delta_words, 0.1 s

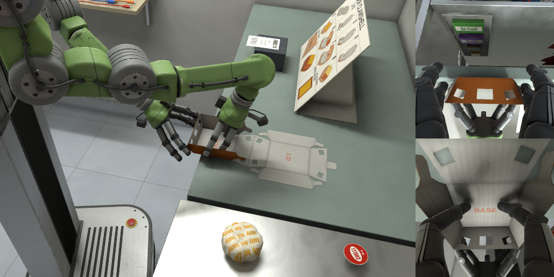R 55 744 805, -33 94 8, -24 0 -97, 41, tips 19 -29 147, 18 28 147, -18 78 144, -18 -75 146. L -28 758 823, 75 64 -19, 24 0 97, 126, tips 18 74 146, 18 -74 146, -18 -72 147, -18 73 148. Base. Camera 1616, 2 68 73, 100 -3 0

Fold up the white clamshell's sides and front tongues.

R left 2 down 7 near 1 tipaway 0 open 2t500500500i500502501m500491504r500509503 L left 13 up 4 near 1 tipleft 1t500500500i500500500m500499500r500500499 B500500500
